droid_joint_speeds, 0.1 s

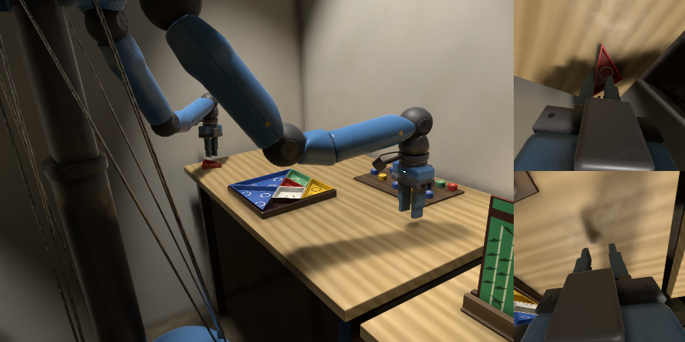R joints 25 26 71 0 -98 -7, 546 -432 55, 0 0 -100, -31 -95 0, 35. L joints 31 23 77 -2 -106 -112, 478 467 57, -11 -2 -99, -98 -18 11, 22. Torso joints 716. Base. Camera -239 -899 485, 54 78 -33, 80 -59 -9

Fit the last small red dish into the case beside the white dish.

[-0.01, 0.00, -0.01, 0.00, 0.00, 0.01, 0.63, 0.02, 0.05, -0.07, 0.02, -0.01, -0.01, 0.76, 0.000, 0.000, 0.000, 0.00]
